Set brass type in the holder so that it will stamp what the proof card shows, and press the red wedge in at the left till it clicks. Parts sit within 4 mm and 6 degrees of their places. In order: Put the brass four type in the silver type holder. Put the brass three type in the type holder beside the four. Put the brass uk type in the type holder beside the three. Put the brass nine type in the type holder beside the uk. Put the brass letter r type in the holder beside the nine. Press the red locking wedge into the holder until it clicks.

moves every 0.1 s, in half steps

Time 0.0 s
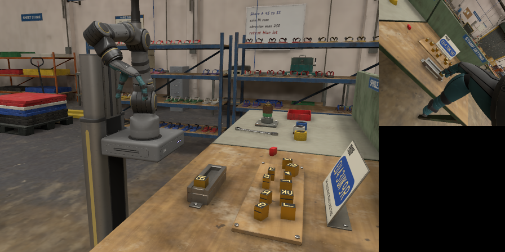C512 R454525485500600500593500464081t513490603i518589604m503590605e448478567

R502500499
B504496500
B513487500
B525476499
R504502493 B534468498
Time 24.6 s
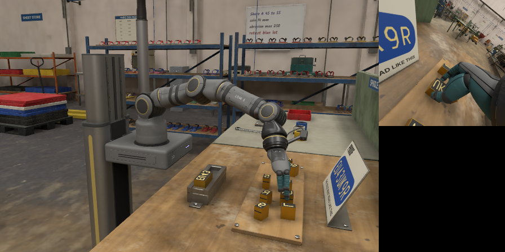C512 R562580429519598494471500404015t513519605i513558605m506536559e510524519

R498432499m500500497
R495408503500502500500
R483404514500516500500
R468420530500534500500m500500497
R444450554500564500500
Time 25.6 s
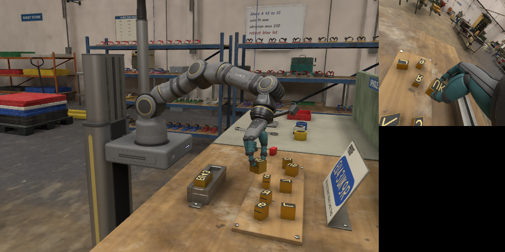C512 R544564445512598483416501445016t513519605i513557606m506537553e511510532

R372498578499626502500
R374498572499624502500
R381498562501614502500
R397502550501598502500
R424516536501570502500
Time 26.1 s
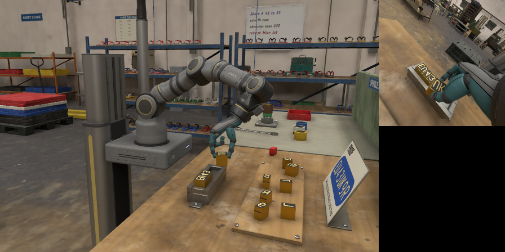C512 R521564458497598479402501518016t513519605i513557606m506538553e510508533

R454530522501544502500
R478536510
R491532503
hold
R498510501
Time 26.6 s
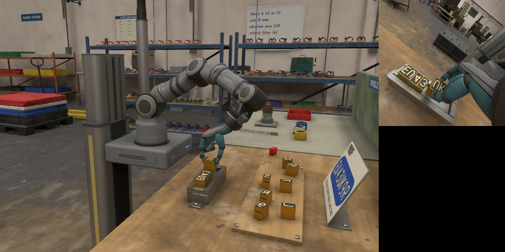C512 R515569461492598480407500536016t513519605i513557606m506538553e510509532

hold
R500500500
hold
hold
R499508498501500498500
R497520495502500499500
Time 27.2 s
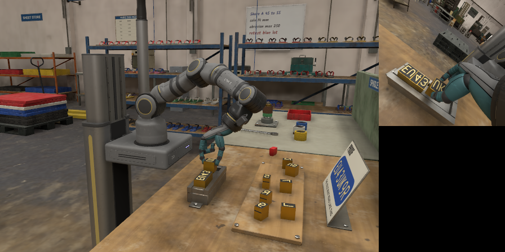C512 R515570461493598480407500536016t513519605i513557606m506538553e510509532

R495528494
R496528493
R497524495
R499518496
hold
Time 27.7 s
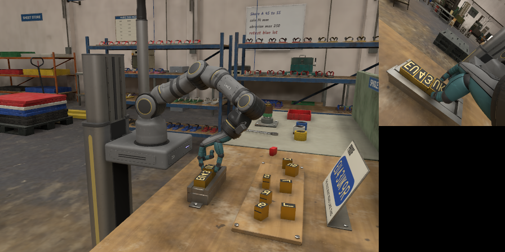C512 R514575460493598482407500536016t513519605i513557606m506538553e511511530

hold
hold
hold
R500502500t502516496i502484495
Rt500506499i500494499
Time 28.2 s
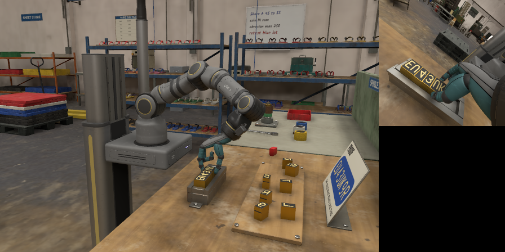C512 R514576459493598482407500536016t513519605i513558606m506538553e511512530

R500498500t500499500i500501500
R500490500t500499500i500501500
R500468500t500498500i500502500
R501450496500498500500t500498500i500502500
R512448481498486501500t500495500i500506500m500500501
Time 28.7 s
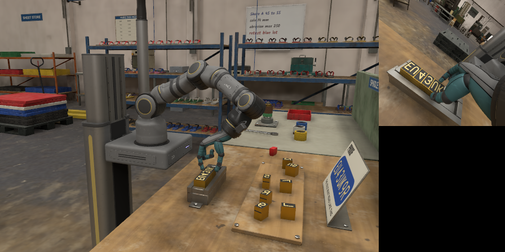C512 R514573459493598482407500536020t513516605i513561606m506538553e511511530

R525460458494470500500t500492500i500509500m500499505
R544478424489444501500m500499506
R562490393485422502500t500496500m500499506
R575496370481406501500m500500505
R585500359479398500500
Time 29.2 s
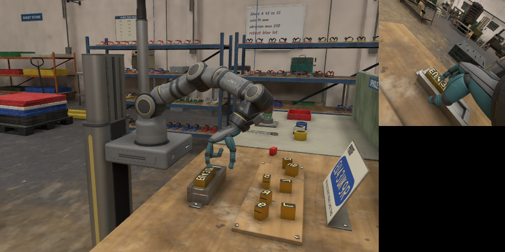C512 R522568446500597474400501503031t513509605i513569606m506536560e511514527

R586500353478394496500
R586500353479394494500
R579502365481402492500
R568506380484414491500
R549522415488438492500
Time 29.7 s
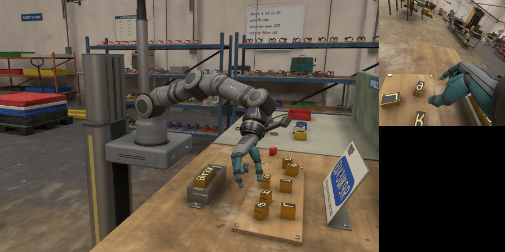C512 R538568420521593470418500442031t513509605i513569606m506537562e507520518

R531538447492460493500
R516542474
R508538488
R502524494
hold
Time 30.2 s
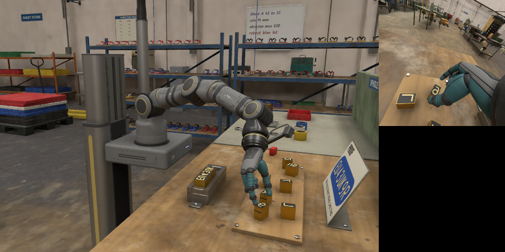C512 R542575413529591471429500429031t513509605i513569606m506537562e506525514

hold
hold
hold
R501514502t500502500i500499500
R501528502t500504500i500497500
R501532502t500504500
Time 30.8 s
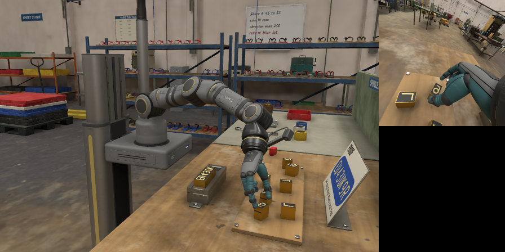C512 R542577413529591471429500429030t513510605i513569606m506537562e506525514

R500528500499500502500t500505500i500497500
Ri500494500
R500510500t500504500
Rt500505500i500494500
Ri500493500
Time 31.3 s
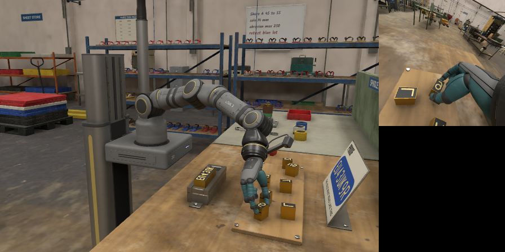C512 R542581413528591471429500429020t513516605i513562606m506537562e507527514

Rt500505500i500493500
Rt500505499i500498499
R500496500t500508498i501491497
R500492500t501516496i502484495m500500497
R500478500t502521494i503477493
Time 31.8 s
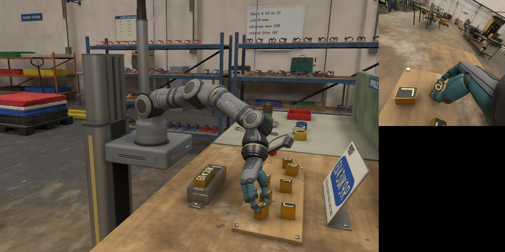C512 R542581413528591471429500429016t513519605i513558605m506537562e507527514

R499460502
R499428502i503479493m500500497
R498402508500504500500
R496406534500518500500m500500497
R492428569500536500500
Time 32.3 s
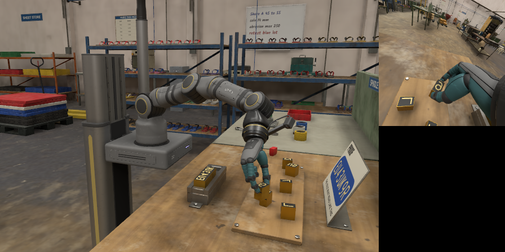C512 R542567415527591470427500432016t513519605i512557605m506537557e506522515

R486458615500560500500m500500497
R476478647500578500500
R463490669500592500500
R452494678500598500500m500501498
R436498677500602500500
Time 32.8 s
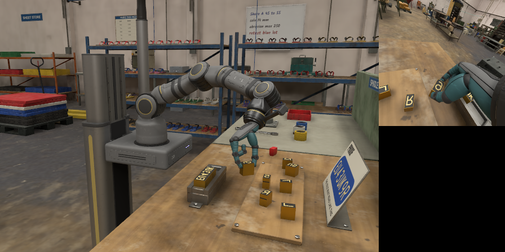C512 R536564442511591460403501476016t513519605i512557605m506537553e513513532

R422498669500602500500
R408500645501596502500
R402502617501586502500
R420514578501564502500
R444528546502542501500
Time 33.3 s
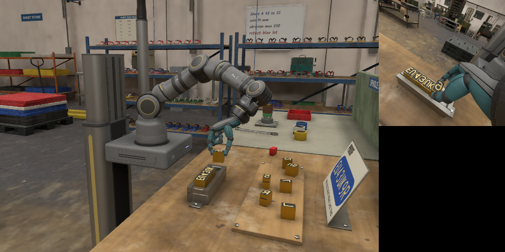C512 R520564465489591461405501530016t513519605i512557605m506538553e513506544

R470536522
R485536508
hold
hold
R498504499
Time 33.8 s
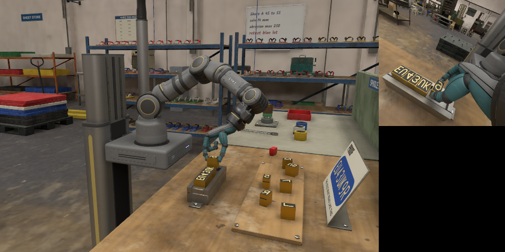C512 R518570467486591462407501536016t513519605i512557605m506538553e513507544

hold
R500500500
hold
R500500500
R497510497499500502500
R495520494501498504500
R494528492
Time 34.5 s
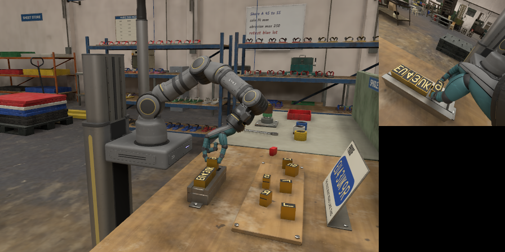C512 R517571467485591462407500536016t513519605i512557605m506538553e514508544

R496530493
R498526493500500500500
R497520495
hold
hold
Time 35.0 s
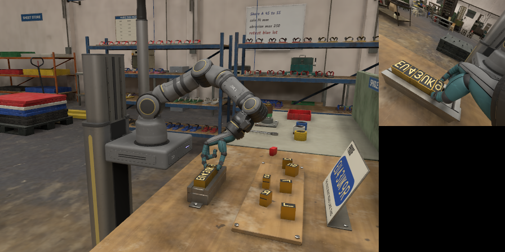C512 R517576466485591462406499535016t513519605i512557605m506538553e515510542

Rt501521493
hold
hold
R500500500t501511498i502489498
Rt501500500i500499500
